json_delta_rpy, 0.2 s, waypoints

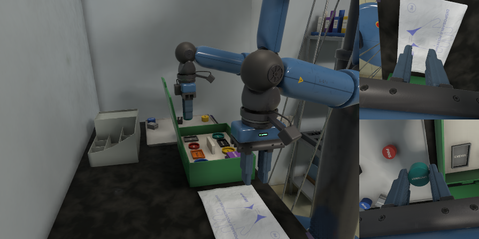R 426 -177 113, 1 -1 -100, 1 100 -1, 35. L 367 282 122, 0 0 -100, 100 -2 0, 26. Base. Camera 581 717 432, -13 -93 -35, -99 16 -5

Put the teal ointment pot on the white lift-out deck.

{"right": {"position": {"x": -46.0, "y": 27.0, "z": -1.1}, "rotation": {"roll": 0.5, "pitch": 0.3, "yaw": -0.2}, "grip": 0.35}, "left": {"position": {"x": 0.0, "y": -0.5, "z": 0.3}, "rotation": {"roll": 0.4, "pitch": -0.1, "yaw": 0.1}}, "base": {"forward": 0.7, "left": -0.2, "turn_left": 0.0}}
